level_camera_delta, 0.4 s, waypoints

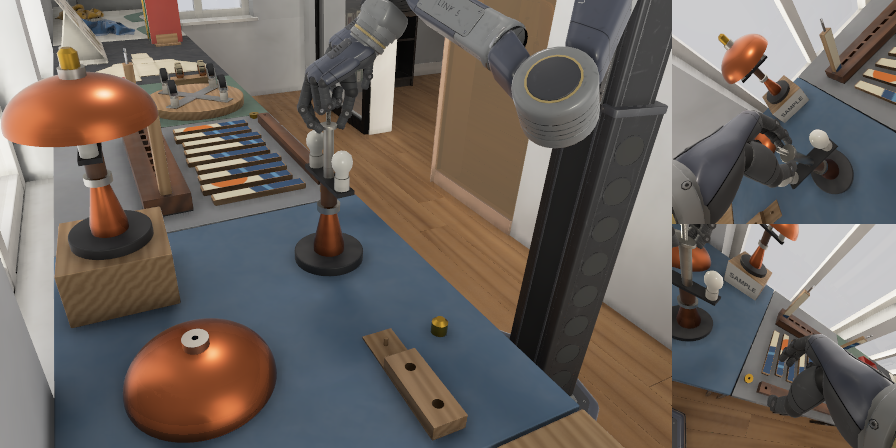R 29 316 1119, 0 100 0, -97 0 -25, 55, tips 15 12 124, 24 81 125, 6 82 125, -10 40 66, -22 40 59. L -10 301 842, 0 100 0, 98 0 21, 23, tips 16 -27 124, 24 -66 125, 6 -65 125, -10 -40 61, -20 -39 55. Base. Camera 1348, 0 51 86, 100 0 0

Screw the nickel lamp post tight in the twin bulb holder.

R500500500500499500499t500500500i500500500m500500500r500500500l501500500 L501501499500583500485t501491498i499507498m500505498r500500497l501500499 B500500500
